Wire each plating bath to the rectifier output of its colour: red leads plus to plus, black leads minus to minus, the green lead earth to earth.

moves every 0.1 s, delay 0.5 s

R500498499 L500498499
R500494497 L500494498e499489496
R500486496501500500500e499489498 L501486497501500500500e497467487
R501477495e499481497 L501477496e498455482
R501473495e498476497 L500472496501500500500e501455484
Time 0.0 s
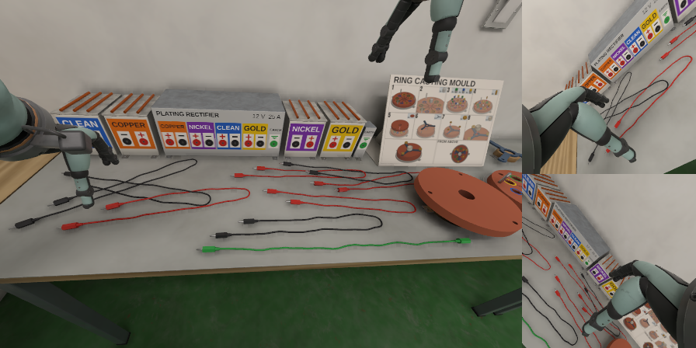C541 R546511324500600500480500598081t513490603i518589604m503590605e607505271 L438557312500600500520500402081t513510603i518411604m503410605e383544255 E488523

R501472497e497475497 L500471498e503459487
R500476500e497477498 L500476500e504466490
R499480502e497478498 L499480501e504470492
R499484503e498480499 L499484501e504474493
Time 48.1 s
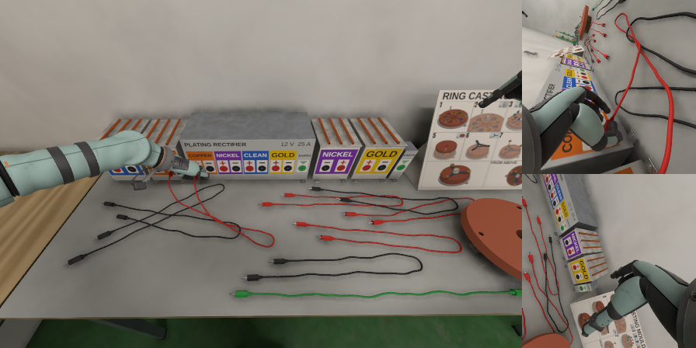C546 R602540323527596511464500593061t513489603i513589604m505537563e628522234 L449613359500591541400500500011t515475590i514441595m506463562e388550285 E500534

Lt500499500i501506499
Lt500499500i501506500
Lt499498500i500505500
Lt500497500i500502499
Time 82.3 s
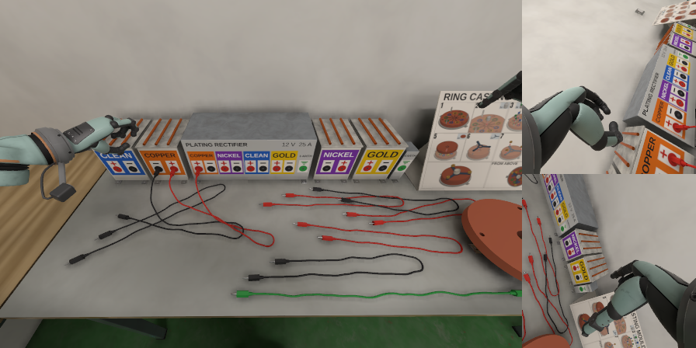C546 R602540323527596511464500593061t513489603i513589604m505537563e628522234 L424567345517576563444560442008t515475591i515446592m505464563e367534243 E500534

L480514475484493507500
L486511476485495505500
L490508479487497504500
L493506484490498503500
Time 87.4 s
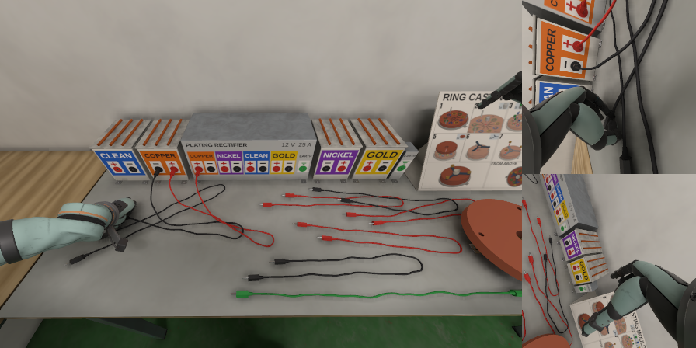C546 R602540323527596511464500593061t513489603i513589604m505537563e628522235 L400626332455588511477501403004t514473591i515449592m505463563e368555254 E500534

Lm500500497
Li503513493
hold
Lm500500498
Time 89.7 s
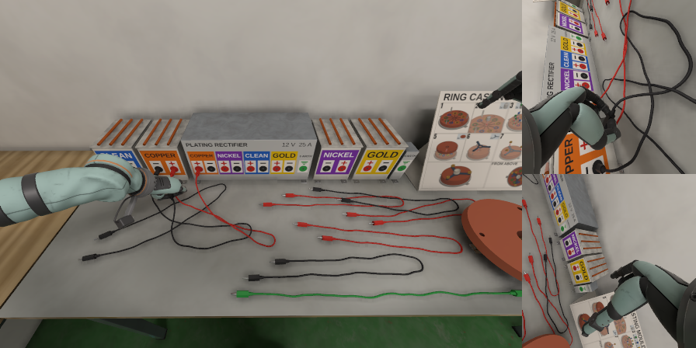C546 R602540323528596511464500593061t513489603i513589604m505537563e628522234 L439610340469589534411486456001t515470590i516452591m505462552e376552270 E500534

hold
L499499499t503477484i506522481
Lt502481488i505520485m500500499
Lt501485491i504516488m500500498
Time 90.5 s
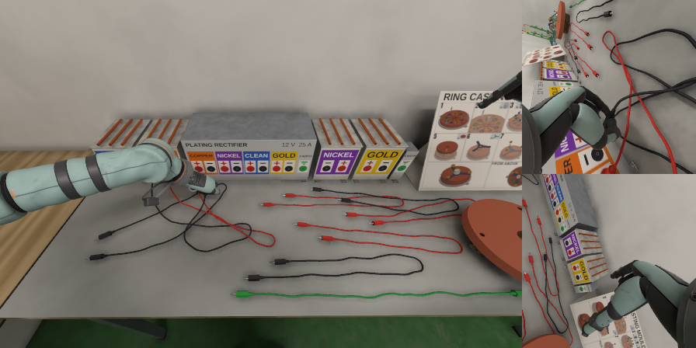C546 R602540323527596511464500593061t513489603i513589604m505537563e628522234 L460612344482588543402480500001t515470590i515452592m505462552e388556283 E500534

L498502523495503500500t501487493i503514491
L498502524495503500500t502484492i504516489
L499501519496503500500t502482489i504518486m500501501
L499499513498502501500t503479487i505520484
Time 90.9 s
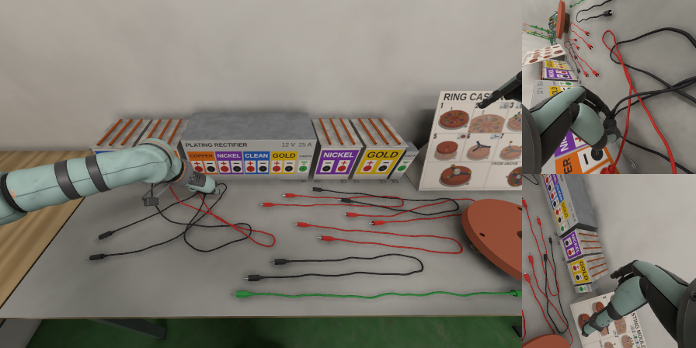C546 R602540323527596511464500593061t513489603i513589604m505537563e628522234 L459612344482588543402480500002t515471590i515452592m505462551e388556283 E500534

L499499509t503477485i505521482
L499499507500500500500
L499498506t502482489i504519486m500499499
L499499507t501486492i503515489m500499498
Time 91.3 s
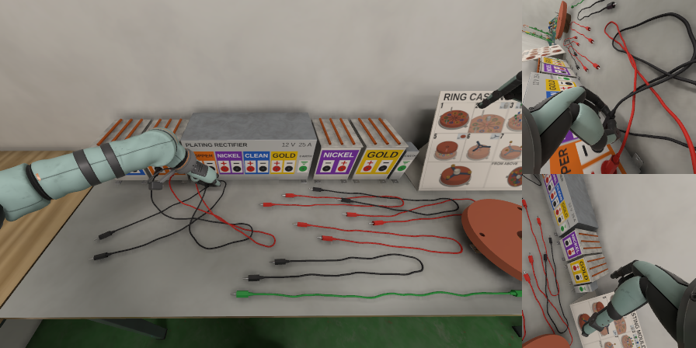C546 R602540323527596511464500593061t513489603i513589604m505537563e628522234 L459613353483592537402480505002t515471590i515452592m505462552e394558288 E500534

L500499507t500489495i502513492m500499499
L500498506
Lm500500501
L500498501t501486492i502515490
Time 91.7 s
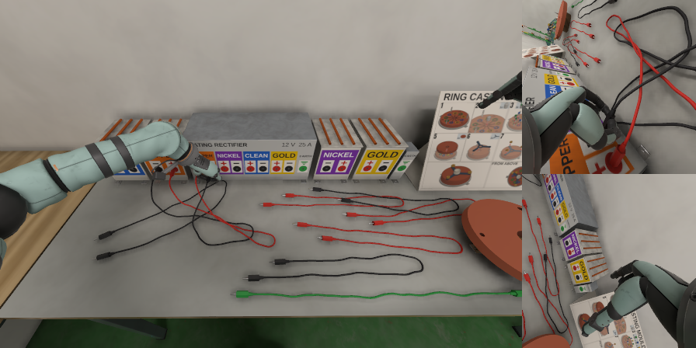C546 R602540323527596511464500593061t513489603i513589604m505537563e628522234 L459614359484592535402480508001t515470590i516452592m505462553e399559291 E500534

Lt501483490i502516488m500501501
Lt502480488i503518486
Lt503478486i505520483
Lt503476484i505522481
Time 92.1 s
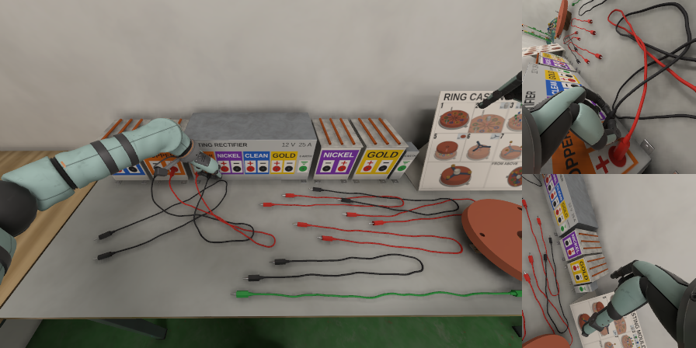C546 R602540323527596511464500593061t513489603i513589604m505537563e628522234 L459614362483592535402479508002t515471590i517452592m505461551e401560293 E500534

Lt504475483i506523480
Lt504476483i506522480
Lt503480487i505520483m500500499
Lt502484491i504517487m500499498
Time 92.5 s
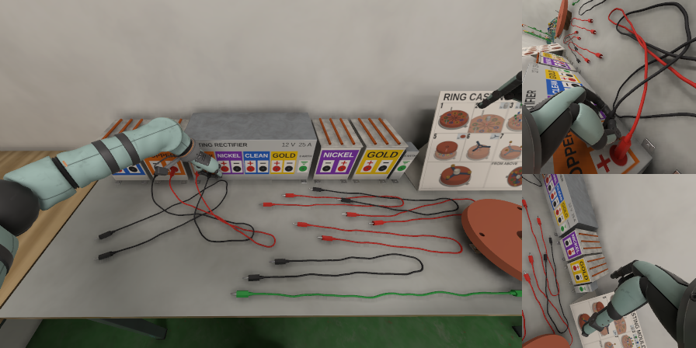C546 R602540323527596511464500593061t513489603i513589604m505537563e628522234 L459614362483592535402480508001t515471590i516452591m505462552e401560293 E500534

Lt501488494i503514490
Li503513491m500499500
L498498501i503514490m500500501
L498498503t501487493
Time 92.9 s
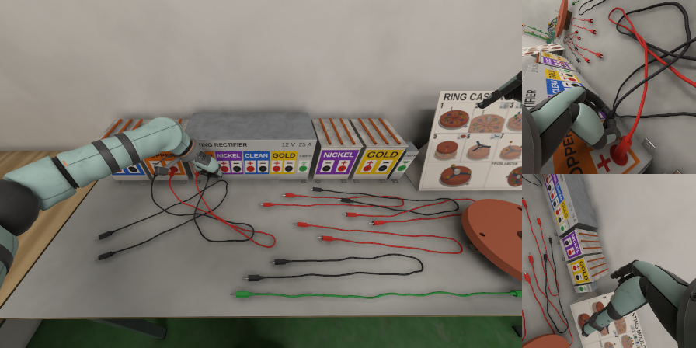C546 R602540323527596511464500593061t513489603i513589604m505537563e628522234 L459614362483592535402479508001t515470590i515452592m505462553e401560293 E500534

L498499505t501483491i504517487m500501501
L498499506t502481489i504519485
L498499507t503478486i505521482
L498500508t503476484i506523479
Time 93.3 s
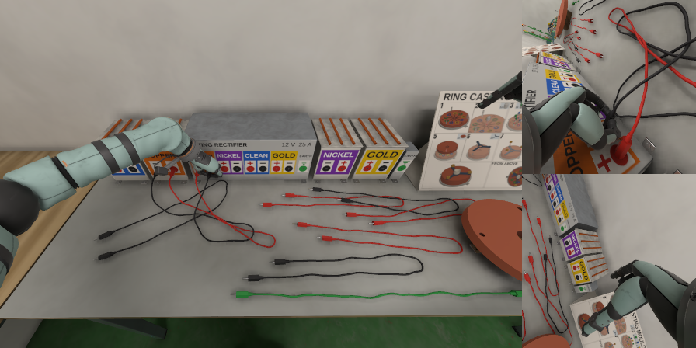C546 R602540323527596511464500593061t513489603i513589604m505537563e628522234 L459614362483592535402479508002t515471590i515452592m505461551e401560293 E500534

L497500508t503474481i506525476
L497499508t503473479
L497500508
Lt502474480
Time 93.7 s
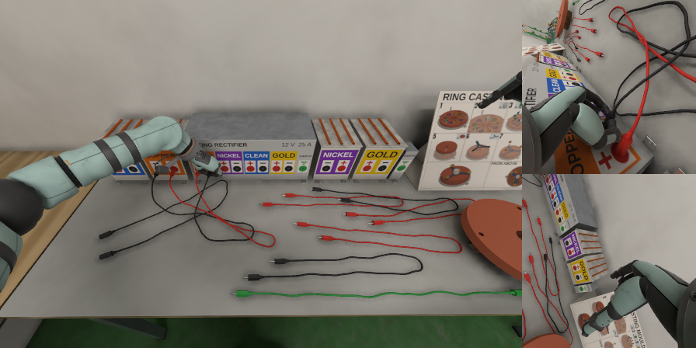C546 R602540323527596511464500593061t513489603i513589604m505537563e628522235 L459614364484592535402480508001t515471590i516452591m505462552e402560294 E500534

hold
Lt501476482
L499499504t500480487i505523482
L499499502t500492496i502511495
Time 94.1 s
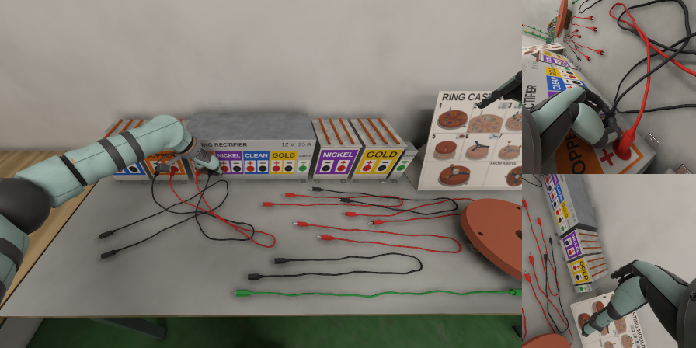C546 R602540323527596511464500593061t513489603i513589604m505537563e628522236 L459614366484592535403479508000t518469589i516451592m505462552e404561296 E500534

L499499499t500501500i500501500
Li500499500
L499500499t499501500i498499499
Lt499502500i499499499
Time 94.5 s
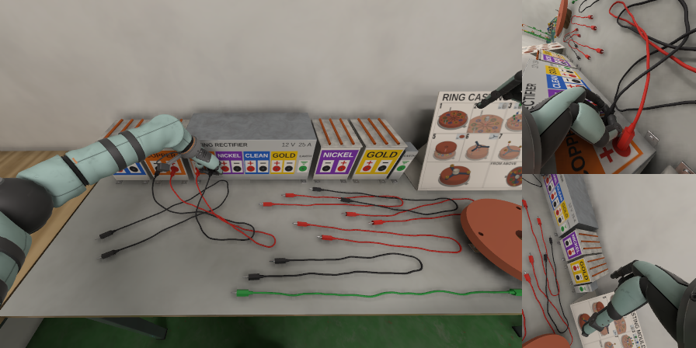C546 R602540323527596511464500593061t513489603i513589604m505537563e628522236 L458614367484592535403479508000t519467587i516451591m505462552e405561296 E500534

L499499498t499503500i499498499
Li499498499
Lt500502500
L499498498i500499500
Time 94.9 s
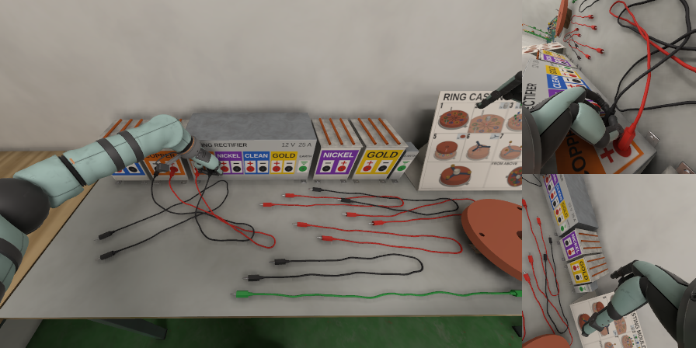C546 R602540323527596510464500593061t513489603i513589604m505537563e628522234 L458614366484592535402480508001t520470587i516449593m505462552e404561294 E500534

L500490494t500502501
L502479488
L503472477t500500501m500500501e486481494
L503471467t498501501m500501504
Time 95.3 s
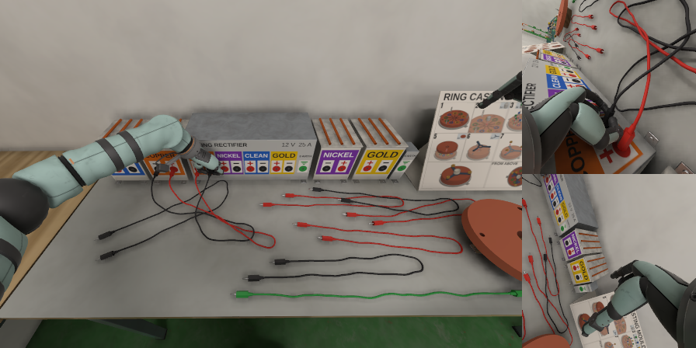C546 R602540323527596511464500593061t513489603i513589604m505537563e628522234 L458614366483592535402479508005t519472587i515447591m505462552e404561294 E500534

L500475459t497501502m500500505
L496483454t497502502m500500505
L496491460i499500500m500500505
L497496471t498501501m500500504
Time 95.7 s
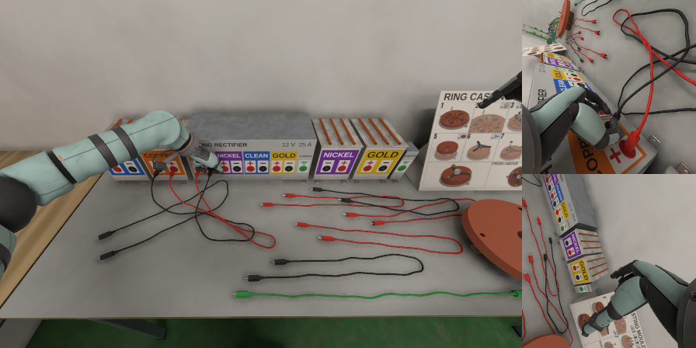C546 R602540323527596511464500593061t513489603i513589604m505537563e628522234 L459608362483592535402479508007t519473588i515446591m505462552e401558293 E500534

L498498484m500501504
L499499494m500500502
hold
Lm500500501
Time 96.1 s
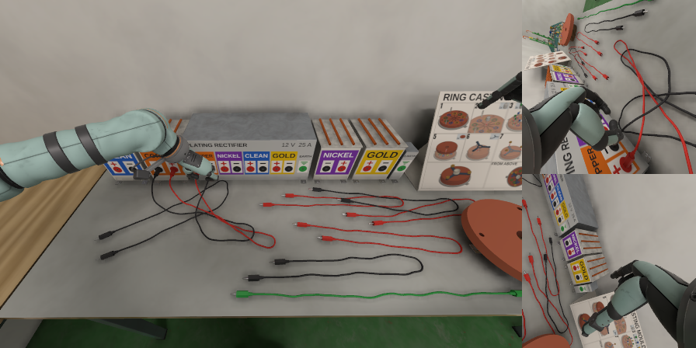C546 R602540323527596511464500593061t513489603i513589604m505537563e628522234 L459599343483592536402479507008t516475590i515446591m505463558e388549284 E500534

hold
B501494500
B503481501
B506467501
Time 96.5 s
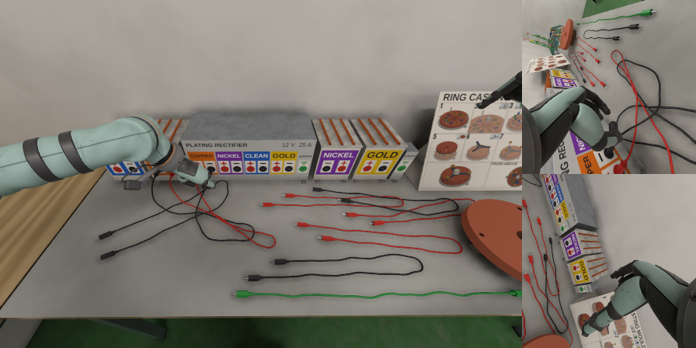C546 R602540323527596511464500593061t513489603i513589604m505537563e628522234 L458599339483592535402480508008t515475591i515446591m505463562e386548282 E500534

B509456501
B510448501
B511443501
B511443501
L498498498 B510446501
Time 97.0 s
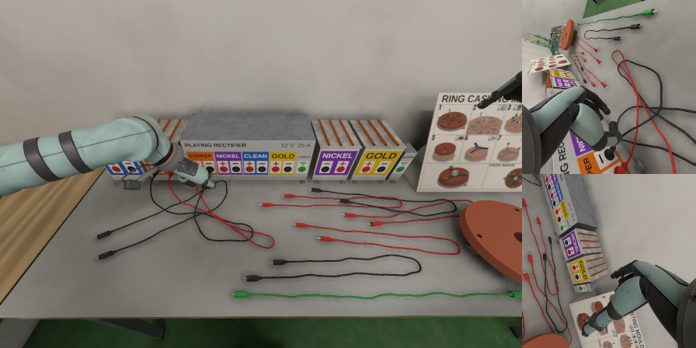C546 R602539323528595511464500593061t513489603i513589604m505537563e631522235 L459600339484592535402480508008t514475591i515446591m505464562e389548283 E500534

B509453501
B507462501
B505474501
B502488500
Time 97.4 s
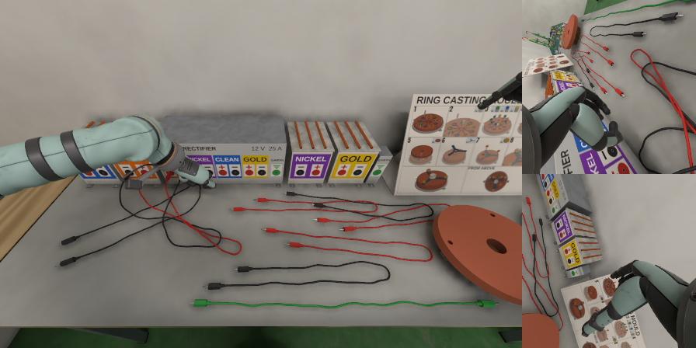C546 R602540323527596510464500593061t513489603i513589604m505537563e628522234 L458599339483592535402479508008t514475591i515446591m505464562e386548282 E500534

hold
hold
hold
hold
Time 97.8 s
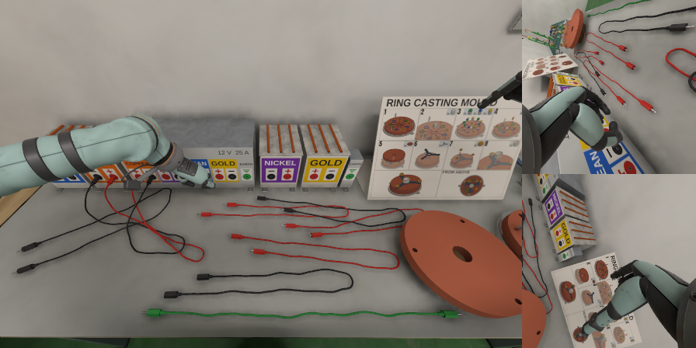C546 R601540323527596510464500593061t513489603i513589604m505537563e626522234 L458599338483592535403479508008t514475591i515446591m505464562e385548282 E500534

hold
hold
hold
hold
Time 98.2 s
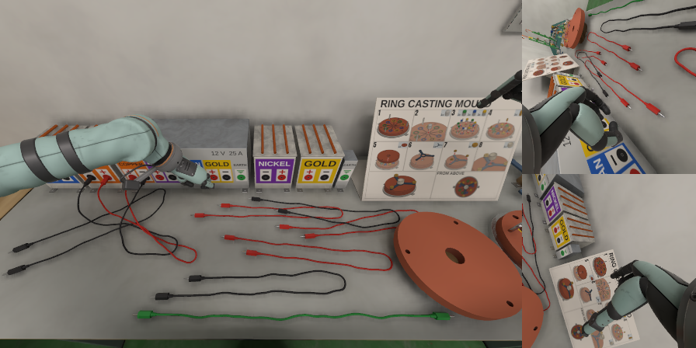C546 R601540323528595511464500593061t513489603i513589604m505537563e628522234 L458599339484592535402480508008t514475591i515446591m505464562e386548282 E500534

hold
L507500500501493499500t500502500i500498500
L515501502502486498500t500505500i500496500
L522502504503480497500
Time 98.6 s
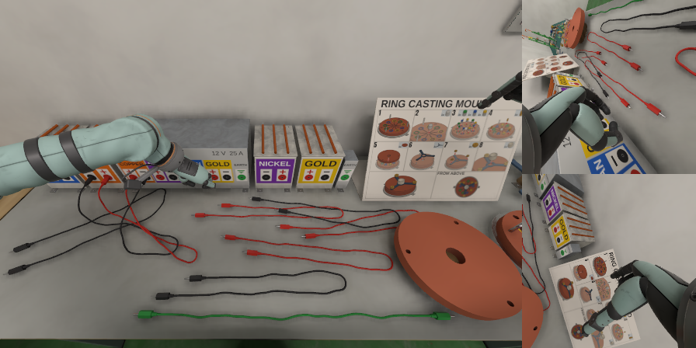C546 R602540323527596510464500593061t513489603i513589604m505537563e628522234 L458599339483592535402479508008t514475591i515446591m505464562e386548282 E500534

L527504505504475497500
L529505505505472496500
L530506505505472496500
L530507505505472497500
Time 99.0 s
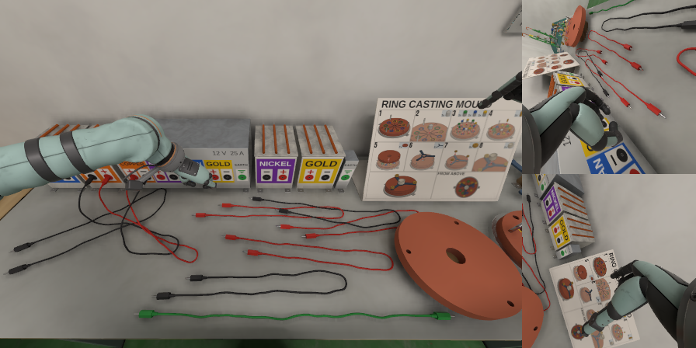C546 R602540323527596511464500593061t513489603i513589604m505537563e628522234 L460599339482592535402480503008t514476591i515445591m505464562e387548283 E500534

L530509505506471498500
L530511506506471499500
L530512506506472499500
L529513505507473500500
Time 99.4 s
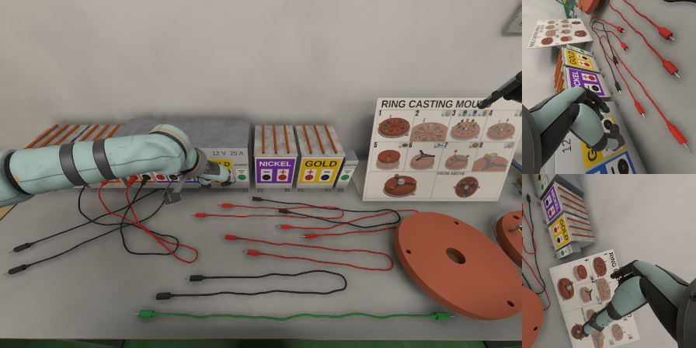C546 R602540323527596511464500593061t513489603i513589604m505537563e628522234 L471602341474591531407485467015t514480591i515442591m505464563e394550289 E500534

L527513504506474500500
L521510503505479500500
L514507502503486501500
L506503500502493501500
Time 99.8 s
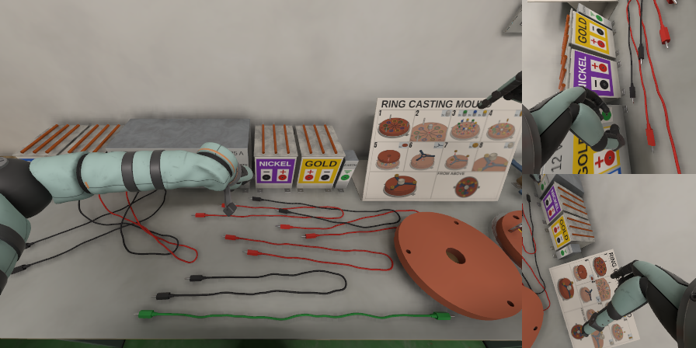C546 R602540323527596511464500593061t513489603i513589604m505537563e628522234 L484606344465590525430492429015t514480591i515442592m505464563e411554299 E500534

hold
hold
hold
hold
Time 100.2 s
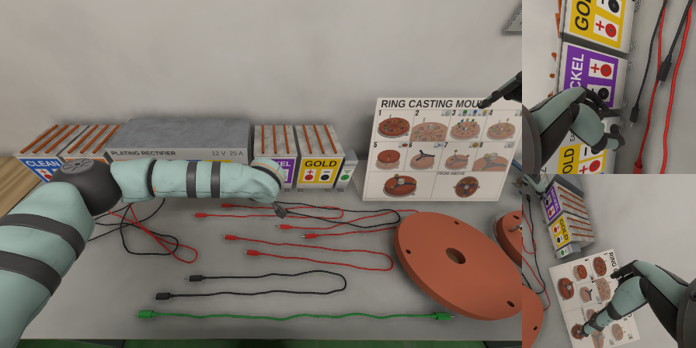C546 R602540323527596510464500593061t513489603i513589604m505537563e628522234 L496613346457589517463499407015t514480591i515442592m505464563e435560303 E500534

hold
L498508499500499500500
L496516500500498500500
L496517500
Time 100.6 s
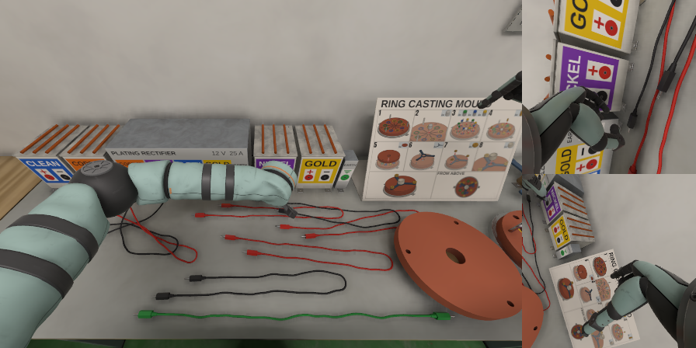C546 R601540323527596511464500593061t513489603i513589604m505537563e628522234 L497613346455588516467500406015t514480591i515442592m505464563e436561303 E500534

L497515499500499499500
L497512499
L498510499
L499509499
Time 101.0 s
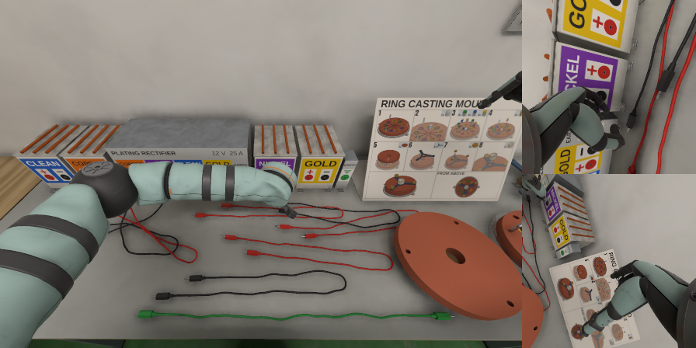C546 R601540323527596511464500593061t513489603i513589604m505537563e628522234 L497615346455588516467500406015t514480591i515442592m505464563e436562303 E500534

L499508499
L499505499
hold
hold
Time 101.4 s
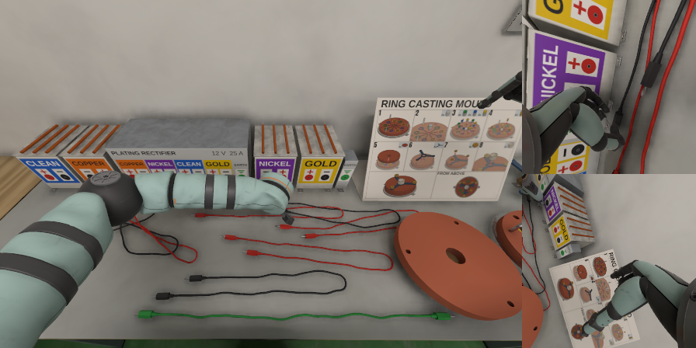C546 R601540323527596511464500593061t513489603i513589604m505537563e628522234 L496623347455588515469500405015t514480591i515442592m505464563e436566302 E500534

Li499499501
Lt500497501i500502501
Lt501495501i501504501
Lt501495500
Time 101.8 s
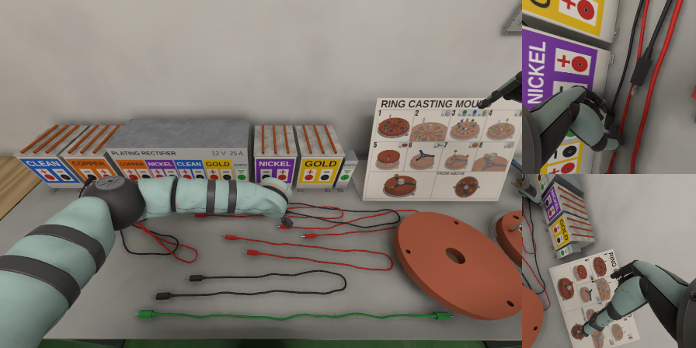C546 R601540323527596511464500593061t513489603i513589604m505537563e628522234 L496626347456588515469500405015t514480590i514442591m505464563e437568302 E500534

L498501499i501505500
Li501505500
Li500505500
Lt500498500i500505500
Lt500497500
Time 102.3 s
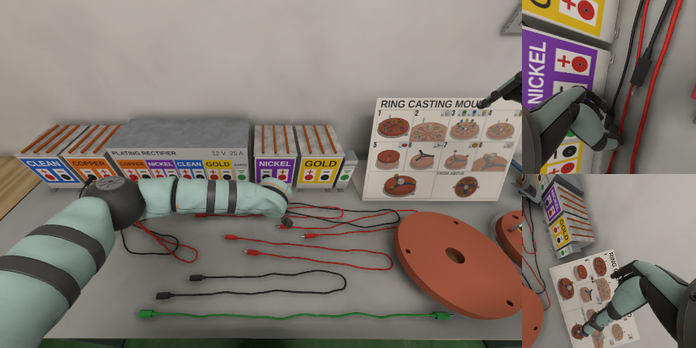C546 R601540323527596511464500593061t513489603i513589604m505537563e628522235 L496626347456588515469501405012t514478591i514443592m505464563e437568302 E500534

Li501504501
Lt501501500i500500501
Lt501495498i501505498m500500499
Lt502489495i502510495m500500497
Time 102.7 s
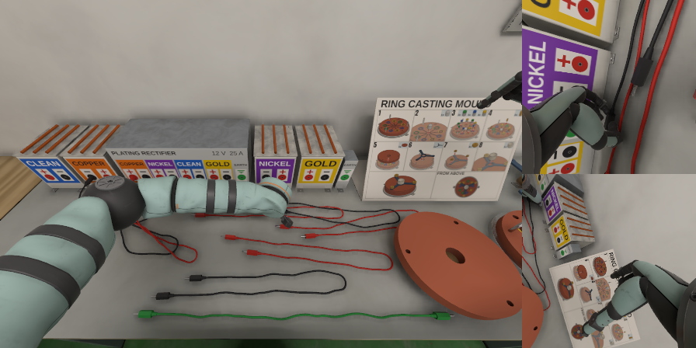C546 R601540323527596511464500593061t513489603i513589604m505537563e628522234 L496626347456588515469501405007t514475590i515447591m505464563e437568302 E500534

Lt502485492i503514492
Lt502486493m500500497
Lm500500497
hold
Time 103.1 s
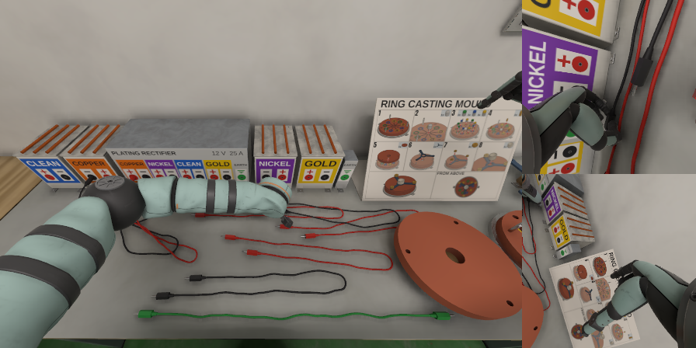C546 R601540323527596511464500593061t513489603i513589604m505537563e628522234 L496626347456588515469501405005t514474591i515450591m505464563e437568302 E500534

Lm500500497
L499500499t502486493i502513493
hold
Lm500500498
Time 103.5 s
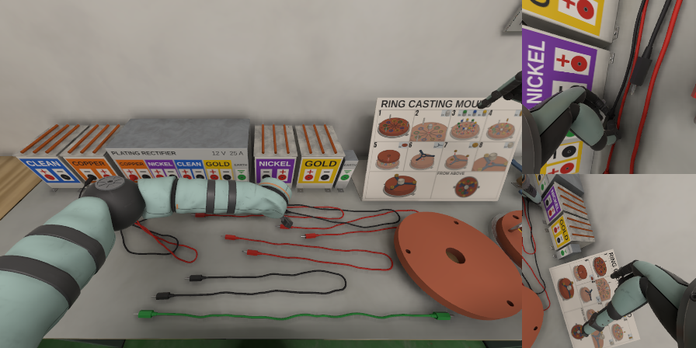C546 R601540323527596511464500593061t513489603i513589604m505537563e628522234 L496626347456588515469500405002t514472589i516452590m505464560e437568302 E500534

hold
hold
L499490498t504479487i502518487m500499499
L498478498499501501500t504475483i503522483m500499499
L490471497500505500500t504476484i503521484m500499499
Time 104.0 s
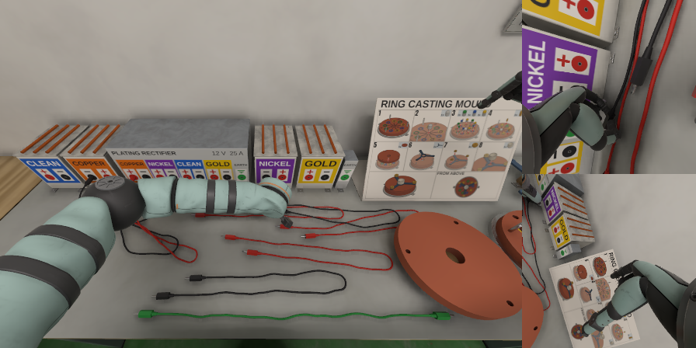C546 R601540323527596511464500593061t513489603i513589604m505537563e628522234 L496626347456588515469501405001t514472590i517452590m505463556e437568302 E500534

L479470494500511500500t503480488i503519487m500499498e467479500
L464477492499519500500t503485491i503516489e447480493
L453485490499525499500e432485483
L448490489499527499500t504482489i504518487e428486473
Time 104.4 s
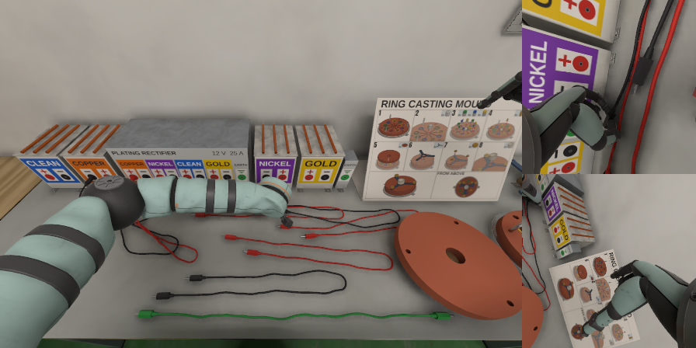C546 R602540323527596510464500593061t513489603i513589604m505537563e628522234 L496624347456588515469500405001t514471590i517452590m505463554e436567302 E500534

L447492489499528499500t504480487i505520485e432484465
L448494488499528499500t504478485i505522482m500500501
L448496488499529500500t504476483i506523480
L447499488498529500500
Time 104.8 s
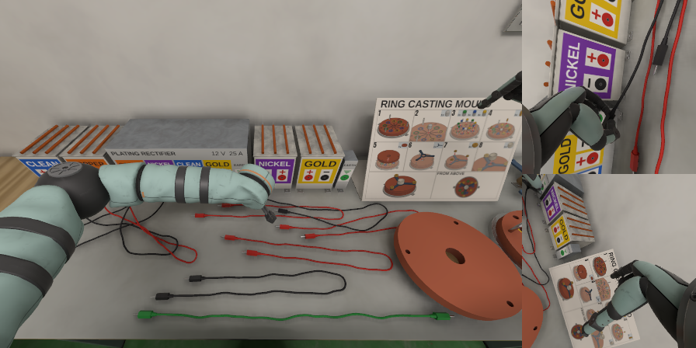C546 R601540323527596511464500593061t513489603i513589604m505537563e627522234 L487613345459588522453500412001t514471590i516452591m505462552e421559301 E500534

L448501488498528500500
L454502491499525499500
L460502494499520499500
L465502496500517499500
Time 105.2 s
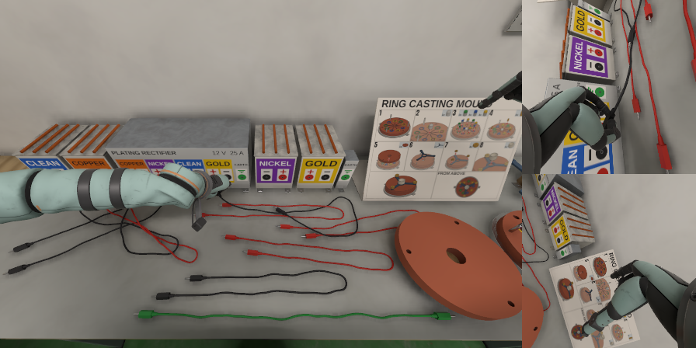C546 R602540323527596511464500593061t513489603i513589604m505537563e628522234 L465610341472589536421500439001t514471590i515452591m505462552e391552286 E500534

L472503495500516499500
L480502495500512500500
L490500497500506500500t503480487i505520484m500500499
Lt502484491i504517488m500500498
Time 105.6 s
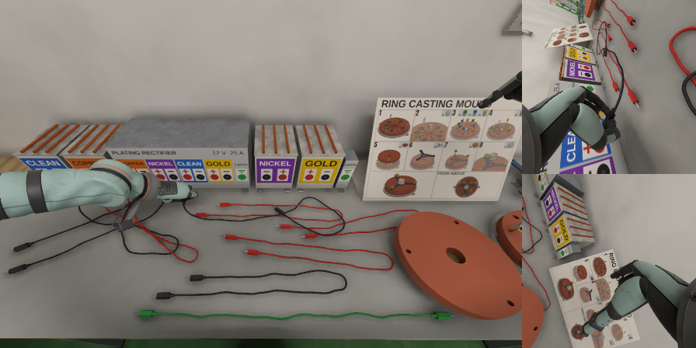C546 R602540323527596511464500593061t513489603i513589604m505537563e628522234 L444611337489590542403499477001t514470590i515452591m505462553e377540269 E500534

Lt501488494i503514491
Lt500489495i503513492
Lm500500501
L500498499
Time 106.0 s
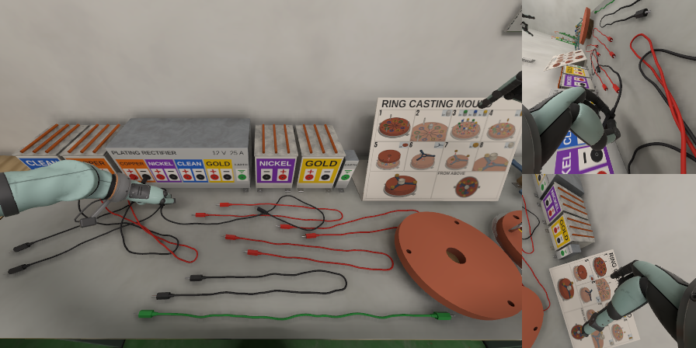C546 R602540323527596511464500593061t513489603i513589604m505537563e628522234 L432612335500590543400500500001t514470590i515452591m505462553e372542262 E500534

hold
hold
hold
L501498499
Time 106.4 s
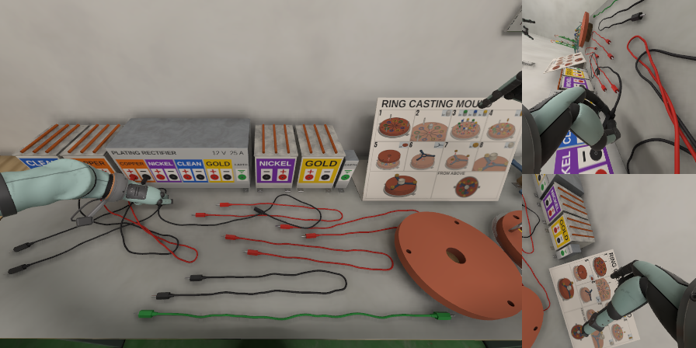C546 R602540323527596511464500593061t513489603i513589604m505537563e628522234 L431612335500590543400500501002t514471590i515452591m505462551e372542262 E500534

hold
hold
L500500509498501500500
L500501520496502500500
L500501524495502500500
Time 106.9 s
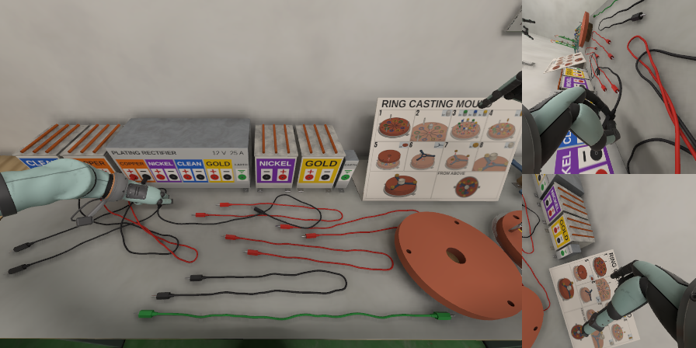C546 R602540323527596511464500593061t513489603i513589604m505537563e628522234 L431612335500590543400500501002t513471590i515452591m505462552e372542262 E500534

L500501524495502500500t502485492i504515489
L500500519497501500500t502483490i504517487
L501499513498501501500t503480488i505519484
L500498509t503481489i505519485
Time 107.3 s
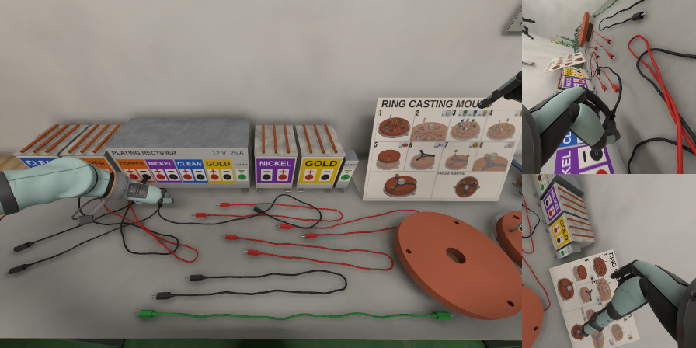C546 R602540323527596511464500593061t513489603i513589604m505537563e628522235 L431612337501591542400500502002t513471590i515452591m505462552e373543264 E500534

L500498507500500500500t502485492i504516488
L500499507t501489495i503513491
L499499507
L500499507
